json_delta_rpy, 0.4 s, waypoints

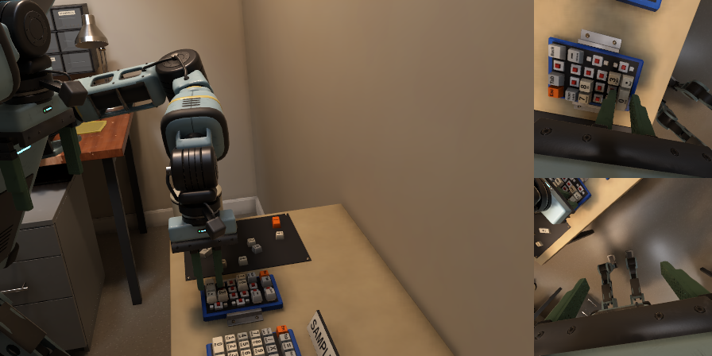R 351 -101 282, 0 0 -100, 0 -100 0, 110. L 517 27 39, 4 -9 -99, -92 -39 0, 22. Base. Camera 801 -652 546, -22 89 -40, 98 21 -6

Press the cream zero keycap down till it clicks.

{"right": {"position": {"x": -0.1, "y": 0.0, "z": 0.0}}, "left": {"position": {"x": -1.8, "y": 3.1, "z": 6.6}, "rotation": {"roll": 4.9, "pitch": 2.0, "yaw": 0.1}}, "base": {"forward": -0.1, "left": 0.1, "turn_left": 0.0}}
